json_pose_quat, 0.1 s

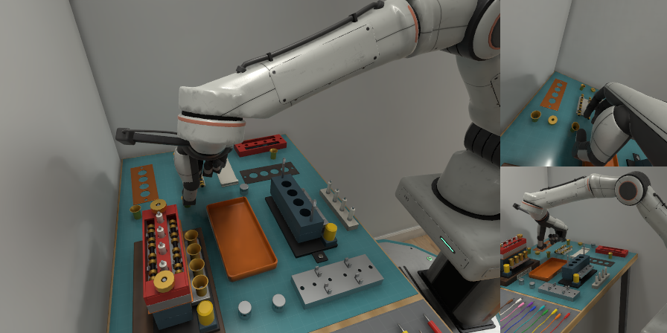R 769 -31 58, 17 -5 -98, -2 -100 5, 16, tips 24 40 155, 24 93 156, 9 61 105, -14 57 94, -30 55 85. Base. Camera 713 451 462, -13 -80 -59, -99 15 1
{"arm": {"position": [0.769, -0.031, 0.058], "rotation": [0.024, 0.996, -0.007, 0.084], "gripper": 0.016, "thumb": [0.024, 0.040, 0.155], "index": [0.024, 0.093, 0.156], "middle": [0.009, 0.061, 0.105], "ring": [-0.014, 0.057, 0.094], "little": [-0.030, 0.055, 0.085]}, "base": [0.000, 0.000, 0.000]}

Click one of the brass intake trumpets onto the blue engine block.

{"arm": {"position": [0.781, -0.037, 0.040], "rotation": [0.025, 0.996, -0.006, 0.090], "thumb": [0.024, 0.041, 0.155], "middle": [0.009, 0.062, 0.105], "ring": [-0.014, 0.057, 0.093], "little": [-0.030, 0.055, 0.084]}}
